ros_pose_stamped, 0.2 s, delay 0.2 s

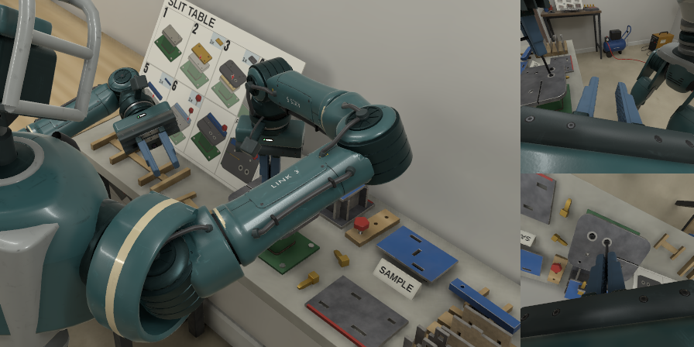R 466 -133 169, 1 1 -100, -37 93 0, 4. L 410 54 165, -54 -81 -23, -78 58 -23, 26. Base. Camera -498 -694 1070, 67 40 -62, 52 -86 0
right_pose: {position: {x: 0.4657, y: -0.1334, z: 0.1694}, orientation: {x: -0.186, y: 0.982, z: 0.001, w: 0.008}}
right_gripper: {position: 0.0043}
left_pose: {position: {x: 0.4102, y: 0.0544, z: 0.1654}, orientation: {x: 0.286, y: -0.729, z: 0.357, w: 0.509}}
left_gripper: {position: 0.0264}
base: {forward: 0.0000, left: 0.0000, turn_left: 0.000}

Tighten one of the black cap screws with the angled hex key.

right_pose: {position: {x: 0.4639, y: -0.1322, z: 0.1694}, orientation: {x: -0.624, y: 0.782, z: 0.001, w: 0.006}}
right_gripper: {position: 0.0002}
left_pose: {position: {x: 0.4102, y: 0.0545, z: 0.1656}, orientation: {x: 0.286, y: -0.729, z: 0.357, w: 0.509}}
base: {forward: -0.0001, left: 0.0001, turn_left: 0.000}
